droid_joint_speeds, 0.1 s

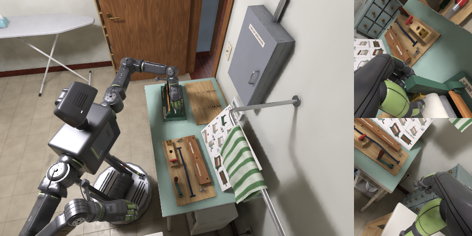R joints 94 82 -56 130 -76 82 -162, 340 -257 292, 1 0 -100, 82 57 1, 96, tips 15 -12 123, 21 106 124, 4 106 125, -13 107 122, -28 104 102. L joints 94 106 -89 105 121 -75 -70, 316 468 151, 10 7 -99, -44 90 2, 37, tips 15 -21 124, 21 -73 125, 4 -73 125, -12 -73 122, -28 -76 110. Torso joints 447. Base. Camera 595 -357 1212, -17 56 -81, 94 34 3

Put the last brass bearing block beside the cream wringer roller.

[0.00, -0.01, 0.00, 0.00, 0.00, 0.00, 0.00, 0.00, 0.000, 0.000, 0.000, 0.000, 0.000, 0.000, 0.000, 0.000, 0.000, 0.000, 0.000, 0.000, 0.000, 0.000, 0.000, 0.08, -0.10, 0.42, -0.07, 0.04, -0.41, 0.29, 0.57, 0.000, 0.000, 0.000, 0.000, 0.000, 0.000, 0.000, 0.000, 0.000, 0.000, 0.000, 0.000, 0.000, 0.000, 0.000, 0.000, 0.000, 0.000, 0.00]
